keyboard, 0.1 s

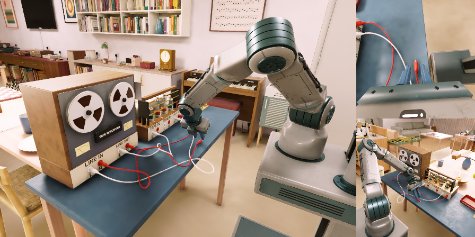R 108 420 817, 27 83 49, 87 0 -49, 25. Base. Camera 1264, 1 38 92, 100 -3 0

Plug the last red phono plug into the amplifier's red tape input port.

> d1 f7 w2
